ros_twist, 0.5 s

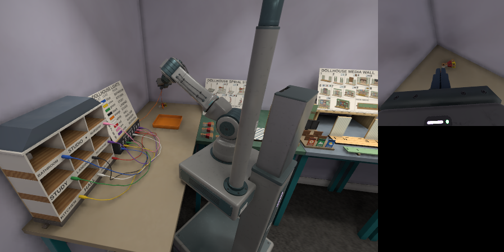R 833 -203 1009, 71 -20 -68, -27 -96 0, 1. Base. Camera -278 612 1426, 61 -62 -49, -71 -71 2

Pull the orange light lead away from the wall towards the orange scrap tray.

twist: {linear: {x: -0.047, y: -0.106, z: 0.154}, angular: {x: -0.01, y: -0.04, z: -0.10}}
gripper: {position: 0.000}
cmd_vel: {linear: {x: 0.000, y: 0.000}, angular: {z: 0.000}}
